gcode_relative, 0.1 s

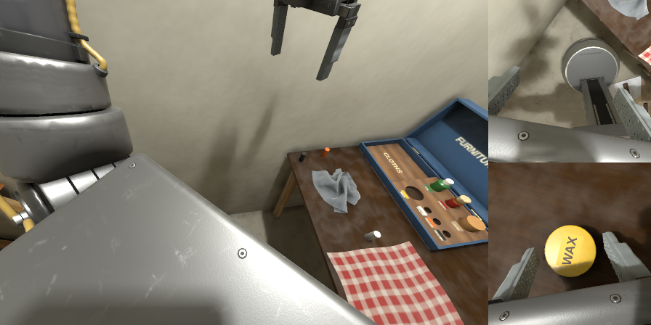R 469 -637 36, 48 -15 -87, -30 -95 0, 76. L 440 149 452, 0 0 -100, -34 -94 0, 110. Head 35 55. Camera 109 41 590, 47 33 -82, 57 -82 0

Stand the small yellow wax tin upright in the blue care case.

T1 G91 G1 X0.0 Y0.0 Z0.0 A0.0 B0.0 C0.0 S71.9
